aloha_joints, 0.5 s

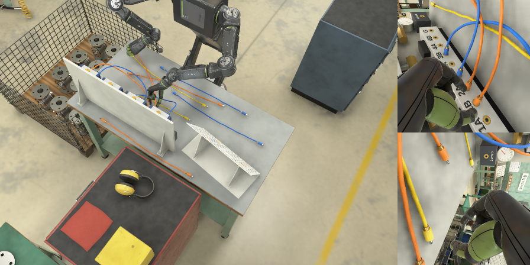R joints 94 35 -148 135 28 -107 102, 333 -323 869, -1 -74 -67, 100 -2 0, 18, tips 15 24 125, 15 70 126, 6 44 75, -10 40 66, -22 39 59. L joints 86 30 -105 91 53 -36 -22, 596 63 913, 66 22 -72, -6 97 24, 18, tips 16 -24 125, 15 -71 126, 7 -43 72, -10 -40 62, -22 -39 56. Torso joints 446. Base. Camera 1391 815 2550, -42 -23 -88, -54 84 3
[1.498, 0.518, -1.841, 1.595, 0.923, -0.631, -0.389, 0.19, 0.016, -0.024, 0.125, 0.015, -0.071, 0.126, 0.007, -0.043, 0.072, -0.010, -0.040, 0.062, -0.022, -0.039, 0.056, 1.633, 0.614, -2.575, 2.354, 0.491, -1.871, 1.781, 0.18, 0.015, 0.024, 0.125, 0.015, 0.070, 0.126, 0.006, 0.044, 0.075, -0.010, 0.040, 0.066, -0.022, 0.039, 0.059, 0.446, 0.000, 0.000, 0.000]

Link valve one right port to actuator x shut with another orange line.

[1.374, 0.737, -1.714, 2.075, 0.415, -1.068, 0.210, 0.18, 0.016, -0.024, 0.125, 0.015, -0.069, 0.125, 0.007, -0.043, 0.074, -0.010, -0.040, 0.066, -0.021, -0.039, 0.059, 1.540, 0.788, -2.559, 2.401, 0.327, -1.929, 1.710, 0.18, 0.015, 0.024, 0.124, 0.015, 0.070, 0.126, 0.006, 0.044, 0.075, -0.010, 0.040, 0.066, -0.021, 0.039, 0.059, 0.446, 0.000, 0.000, 0.000]
